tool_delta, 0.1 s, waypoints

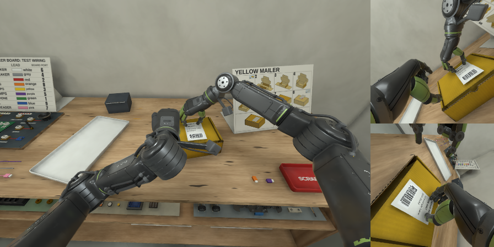R 28 391 488, -6 97 25, -99 -3 -11, 39, tips 14 19 124, 21 73 126, 4 74 125, -13 74 122, -27 76 109. L -45 316 364, -11 82 56, 2 56 -83, 45, tips 15 -6 125, 15 -87 126, 6 -43 74, -10 -41 65, -22 -39 59. Base. Head -2 39. Camera 483, 0 63 78, 100 0 0

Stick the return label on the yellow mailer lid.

R503497512501501501504t506499501i501505501m500500500r500500500l500500500 L472498500498501505499t500499500i500500500m500500500r500500500l500500500 B500500500 E505500
